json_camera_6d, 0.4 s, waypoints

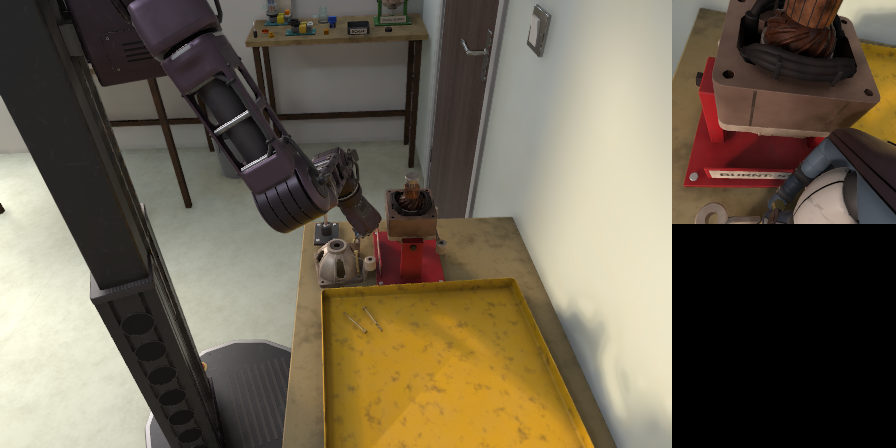R 57 10 1061, -13 43 89, 83 54 -14, 0, tips 12 32 104, 14 44 105, 6 37 54, -8 33 49, -18 34 44. Base. Camera 767, -4 -78 -62
{"arm": {"position": [0.057, 0.010, 1.061], "rotation": [0.545, -0.722, 0.426, 0.829, 0.541, -0.142], "gripper": 0.000, "thumb": [0.012, 0.032, 0.104], "index": [0.014, 0.044, 0.105], "middle": [0.006, 0.037, 0.054], "ring": [-0.008, 0.033, 0.049], "little": [-0.018, 0.034, 0.044]}, "base": [0.000, 0.000, 0.000]}

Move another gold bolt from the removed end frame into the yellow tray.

{"arm": {"position": [0.058, -0.031, 1.024], "rotation": [0.335, -0.758, 0.560, 0.925, 0.378, -0.043], "gripper": 0.000, "thumb": [0.015, 0.043, 0.100], "index": [0.016, 0.032, 0.101], "middle": [0.006, 0.038, 0.053], "ring": [-0.008, 0.034, 0.048], "little": [-0.018, 0.034, 0.044]}, "base": [0.000, 0.000, 0.000]}
